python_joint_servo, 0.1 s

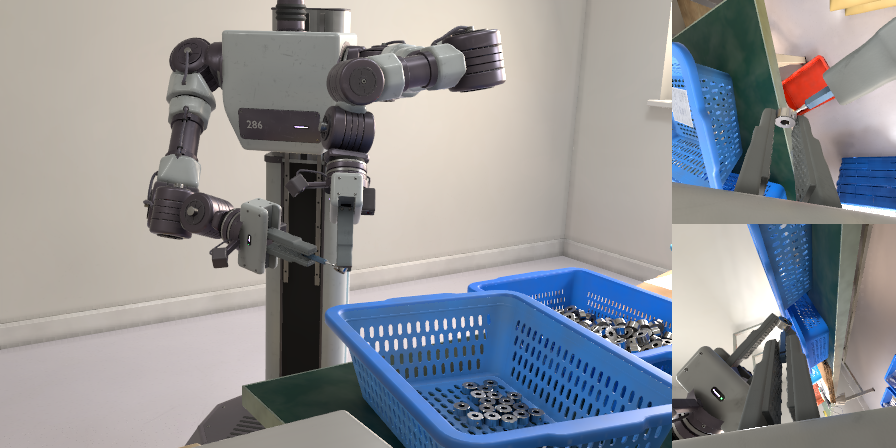R joints 36 -5 -26 73 -47 -13 115, 602 217 123, 35 93 -14, -12 -10 -99, 8. L joints 100 41 -105 100 -71 -21 72, 621 268 112, 47 11 -88, -85 -22 -48, 19. Torso joints 630. Camera 1730 529 459, -94 -23 -23, -25 97 2
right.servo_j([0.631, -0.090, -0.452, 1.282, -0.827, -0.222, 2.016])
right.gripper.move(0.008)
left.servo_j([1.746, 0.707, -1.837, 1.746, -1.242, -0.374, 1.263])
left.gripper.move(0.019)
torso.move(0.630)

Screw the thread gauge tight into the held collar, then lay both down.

right.servo_j([0.626, -0.094, -0.447, 1.281, -0.822, -0.222, 2.027])
left.servo_j([1.746, 0.708, -1.837, 1.746, -1.241, -0.373, 1.261])
left.gripper.move(0.000)
